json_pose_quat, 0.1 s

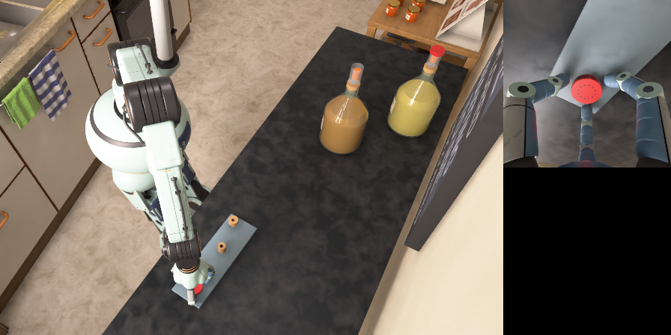R 354 -358 764, 0 0 -100, 100 -5 0, 55, tips 0 -36 146, 31 17 146, -31 17 146. Base. Camera 705 -703 1945, -27 54 -80, 90 44 0
{"arm": {"position": [0.354, -0.358, 0.764], "rotation": [0.003, 0.725, 0.689, 0.000], "gripper": 0.055, "thumb": [0.000, -0.036, 0.146], "index": [0.031, 0.017, 0.146], "middle": [-0.031, 0.017, 0.146]}, "base": [0.000, 0.000, 0.000]}

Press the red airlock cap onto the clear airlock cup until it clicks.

{}
